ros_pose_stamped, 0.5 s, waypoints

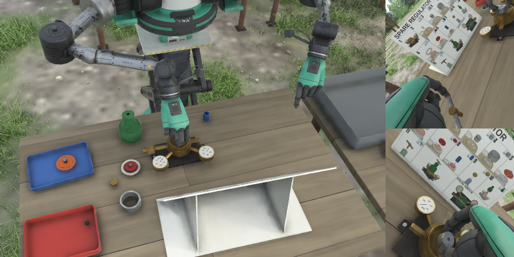R 526 -125 92, -5 -3 -100, 100 6 -5, 19, tips 15 30 124, 25 64 126, 6 64 124, -10 43 56, -22 42 51. L 505 288 142, -1 0 -100, -82 58 1, 43, tips 15 -8 125, 15 -85 125, 6 -45 63, -10 -43 56, -22 -42 51. Base. Camera 1217 -322 982, -61 21 -76, 28 96 4
right_pose: {position: {x: 0.5259, y: -0.1251, z: 0.0923}, orientation: {x: -0.684, y: -0.729, z: 0.027, w: 0.010}}
right_gripper: {position: 0.0193}
right_thumb: {thumb_x: 0.0149, thumb_y: 0.0298, thumb_z: 0.1245}
right_index: {index_x: 0.0247, index_y: 0.0642, index_z: 0.1257}
right_middle: {middle_x: 0.0058, middle_y: 0.0641, middle_z: 0.1245}
right_ring: {ring_x: -0.0101, ring_y: 0.0431, ring_z: 0.0559}
right_little: {little_x: -0.0220, little_y: 0.0420, little_z: 0.0512}
left_pose: {position: {x: 0.5046, y: 0.2880, z: 0.1417}, orientation: {x: 0.461, y: -0.887, z: -0.002, w: 0.004}}
left_gripper: {position: 0.0426}
left_thumb: {thumb_x: 0.0153, thumb_y: -0.0076, thumb_z: 0.1247}
left_index: {index_x: 0.0149, index_y: -0.0855, index_z: 0.1253}
left_middle: {middle_x: 0.0061, middle_y: -0.0448, middle_z: 0.0629}
left_ring: {ring_x: -0.0104, ring_y: -0.0434, ring_z: 0.0557}
left_little: {little_x: -0.0219, little_y: -0.0416, little_z: 0.0511}
base: {forward: 0.0000, left: 0.0000, turn_left: 0.000}

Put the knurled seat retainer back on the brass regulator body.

right_pose: {position: {x: 0.5265, y: -0.1232, z: 0.0903}, orientation: {x: -0.955, y: -0.296, z: 0.024, w: -0.010}}
right_gripper: {position: 0.0055}
right_thumb: {thumb_x: 0.0190, thumb_y: 0.0477, thumb_z: 0.1187}
right_index: {index_x: 0.0224, index_y: 0.0546, index_z: 0.1229}
right_middle: {middle_x: 0.0062, middle_y: 0.0582, middle_z: 0.1226}
right_ring: {ring_x: -0.0100, ring_y: 0.0428, ring_z: 0.0558}
right_little: {little_x: -0.0214, little_y: 0.0412, little_z: 0.0518}
left_pose: {position: {x: 0.5047, y: 0.2888, z: 0.1424}, orientation: {x: 0.461, y: -0.887, z: -0.002, w: 0.004}}
left_gripper: {position: 0.0275}
left_thumb: {thumb_x: 0.0160, thumb_y: -0.0206, thumb_z: 0.1244}
left_index: {index_x: 0.0164, index_y: -0.0730, index_z: 0.1254}
left_middle: {middle_x: 0.0061, middle_y: -0.0449, middle_z: 0.0628}
left_ring: {ring_x: -0.0106, ring_y: -0.0437, ring_z: 0.0554}
left_little: {little_x: -0.0212, little_y: -0.0409, little_z: 0.0513}
base: {forward: 0.0004, left: 0.0005, turn_left: 0.000}
